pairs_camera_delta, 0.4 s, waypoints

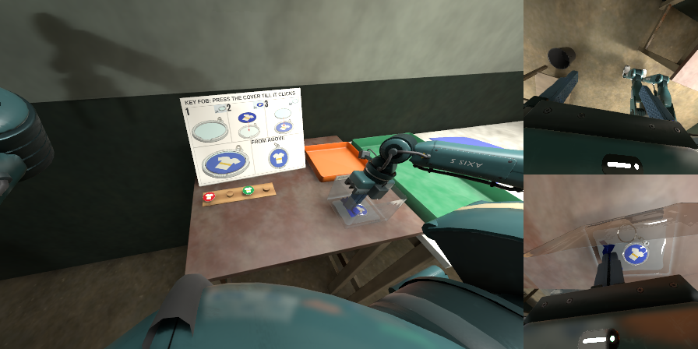R 276 94 541, -21 74 64, 96 2 29, 2. L -539 78 162, 0 73 68, 94 -23 25, 110. Base. Head -20 43. Camera 469, 0 -73 -68

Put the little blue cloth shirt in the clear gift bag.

R: position x=+0 y=+8 z=+7 rotation rx=+0.0 ry=+0.3 rz=+0.1 grip=+16 | L: position x=+0 y=+0 z=+1 | base forward=+0 left=+0 turn_left=+0.0
